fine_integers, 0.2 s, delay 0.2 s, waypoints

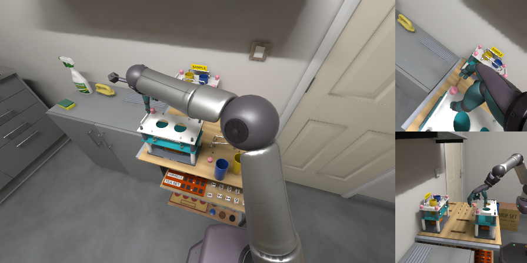R 488 530 1077, 1 16 -99, 98 17 4, 73, tips 15 4 124, 24 91 125, 7 91 125, -10 40 63, -22 40 57. Base. Camera 17 179 1516, 64 19 -75, 28 -96 0
48847,52972,107745,-19550,-23287,-2007,7255,1511,353,12410,2416,9100,12527,671,9116,12531,-988,4002,6265,-2182,3982,5736,0,0,0

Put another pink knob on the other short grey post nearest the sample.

49701,48088,110738,-19548,-23291,-1996,7319,1558,269,12445,2399,9158,12577,665,9149,12508,-988,4002,6465,-2109,3883,5973,5,85,0
